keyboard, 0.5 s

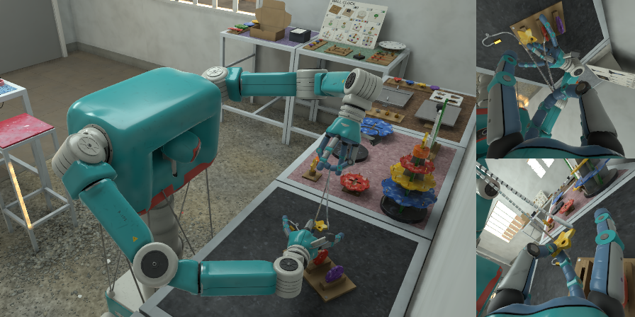R 221 720 814, 41 11 90, -4 99 -10, 0, tips 0 -7 122, 77 0 122, 0 7 123, -76 0 122. L 240 534 813, -32 84 -43, 80 0 -60, 0, tips 0 4 113, 76 0 122, 0 -6 113, -75 0 122. Base. Camera 817, 2 53 85, 100 -3 0

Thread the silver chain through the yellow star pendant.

R> x1 L> d3 s5
